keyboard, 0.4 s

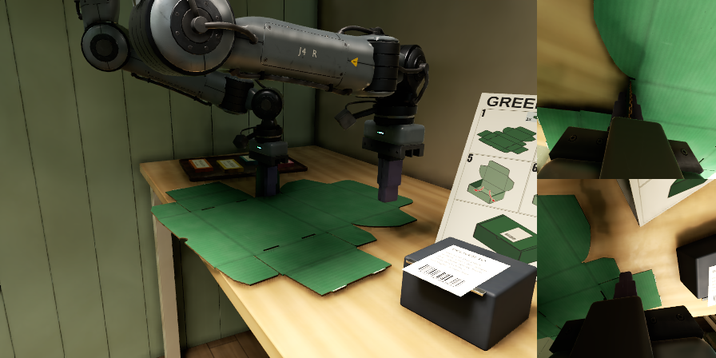R 204 219 670, 0 100 -1, 43 -1 -90, 0. L -2 300 954, 0 100 0, 58 0 -81, 6. Base. Camera 322, 0 28 96, 100 0 0

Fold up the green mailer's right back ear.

L> d56 f1 w25 e7 x6
